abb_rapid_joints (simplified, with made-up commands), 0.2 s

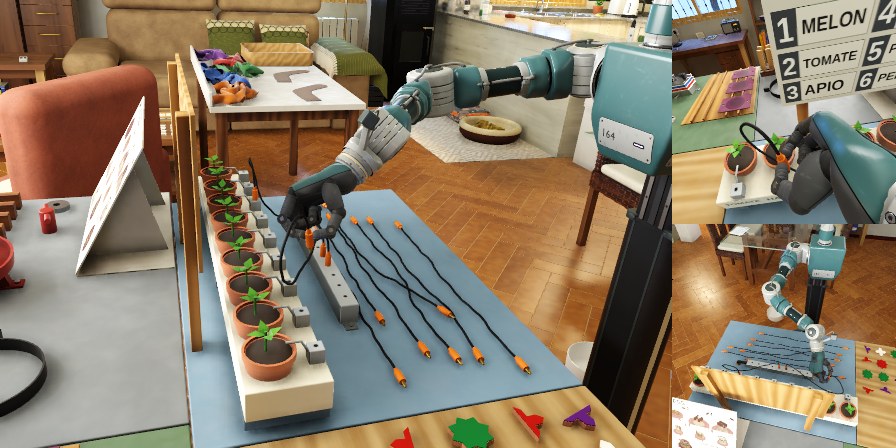R joints 80 16 -85 68 43 -47 108, 757 83 1010, 27 63 -73, 90 -43 -4, 2, tips 18 33 107, 19 56 108, 6 45 63, -10 43 56, -22 42 51. Torso joints 716. Base. Camera 998 841 1414, -32 -85 -42, -94 33 5
MoveAbsJ [80.1,16.4,-85.2,68.3,43.4,-46.8,108.4], v10, fine, tool0;
g_MoveTo 1.6;
Set_thumb [17.9,33.5,107.2];
Set_index [18.8,55.5,108.0];
Set_middle [6.0,44.6,62.7];
Set_ring [-9.9,43.2,55.8];
Set_little [-21.6,41.7,51.2];
Set_torso [715.5];
Set_base [0.0,0.0,0.0];

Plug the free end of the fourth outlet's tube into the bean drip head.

MoveAbsJ [74.2,13.0,-84.5,61.1,34.8,-35.9,113.1], v300, fine, tool0;
g_MoveTo 0.0;
Set_thumb [19.7,52.5,95.0];
Set_index [22.8,37.6,94.2];
Set_ring [-10.1,43.5,55.6];
Set_little [-21.3,41.7,51.8];
Set_base [-0.1,0.0,0.0];
